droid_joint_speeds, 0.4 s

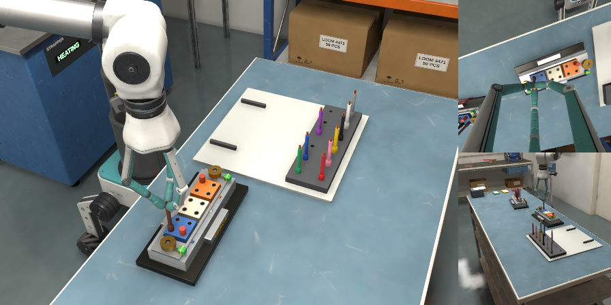R joints 46 73 -63 101 75 -77 -16, 483 -495 130, 0 0 -100, 73 68 0, 2, tips 0 -7 199, 5 3 199, -8 5 198. Torso joints 511. Base. Camera 868 -935 754, -37 64 -67, 89 46 -5

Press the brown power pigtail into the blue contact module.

[0.03, 0.04, 0.03, 0.06, 0.03, -0.05, 0.02, 1.00, 0.000, 0.000, 0.000, 0.000, 0.000, 0.000, 0.000, 0.000, 0.000, 0.000, 0.000, 0.000, 0.000]
